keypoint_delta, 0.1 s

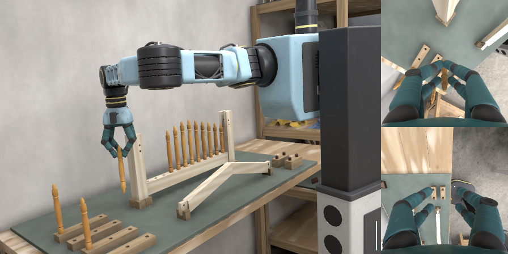R 488 173 1545, 0 100 0, 73 0 -69, 43, tips 19 -30 131, 19 30 131, -19 30 131, -19 -30 131. L -226 246 1041, -1 100 0, 99 1 -11, 0, tips 19 5 131, 19 -8 130, -19 -14 131, -19 14 131. Base. Camera 485, -1 18 98, 100 8 0

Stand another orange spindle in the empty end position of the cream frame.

R500500500497500503503500497t500500500i500501500m500501500r500499500 L542500537502500498504500506t500498499i500503499m500506498r500495499 B500500500
